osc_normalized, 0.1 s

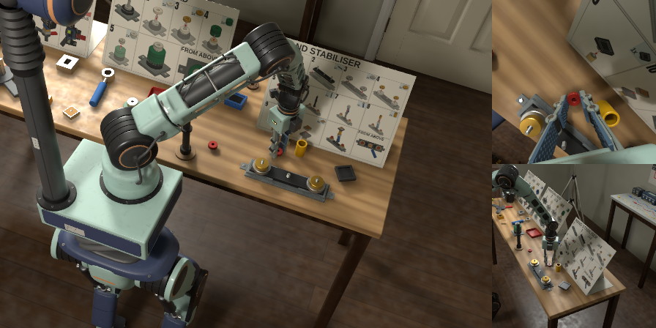R 469 -273 26, 0 0 -100, 87 -49 0, 27. Base. Camera -749 -426 1425, 62 13 -77, 32 -94 11

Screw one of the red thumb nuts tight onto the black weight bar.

[-0.019, 0.006, 0.075, 0.000, 0.000, 0.141, 1.00, 0.000, 0.000, 0.000]
